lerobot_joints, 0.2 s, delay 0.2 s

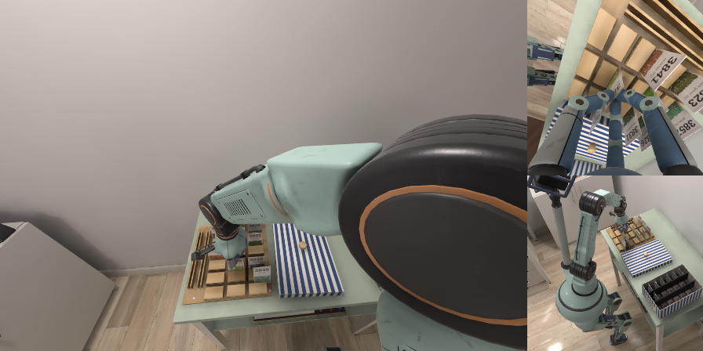R joints -39 14 111 -9 46 46, 326 274 75, 0 0 -100, 100 -1 0, 3, tips 0 -10 148, 8 5 148, -8 5 148. Torso joints 189. Base. Camera 62 203 622, 77 -6 -64, -8 -100 0
{"j1.pos": -39.2, "j2.pos": 14.3, "j3.pos": 111.2, "j4.pos": -9.4, "j5.pos": 46.5, "j6.pos": 45.6, "grip.pos": 2, "thumb_x.pos": 0.0, "thumb_y.pos": -10.0, "thumb_z.pos": 147.6, "index_x.pos": 7.8, "index_y.pos": 5.2, "index_z.pos": 147.7, "middle_x.pos": -7.9, "middle_y.pos": 5.1, "middle_z.pos": 147.8, "t1.pos": 189.0, "forward.pos": 0.0, "left.pos": 0.0, "turn_left.pos": 0.0}

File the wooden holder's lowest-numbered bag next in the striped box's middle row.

{"j1.pos": -39.8, "j2.pos": 11.3, "j3.pos": 109.1, "j4.pos": -8.8, "j5.pos": 51.6, "j6.pos": 45.1, "grip.pos": 0, "thumb_x.pos": 0.0, "thumb_y.pos": 2.0, "thumb_z.pos": 141.8, "index_x.pos": -2.7, "index_y.pos": -1.8, "index_z.pos": 140.6, "middle_x.pos": 5.1, "middle_y.pos": -3.2, "middle_z.pos": 140.4, "t1.pos": 189.0, "forward.pos": -0.1, "left.pos": -0.1, "turn_left.pos": 0.0}
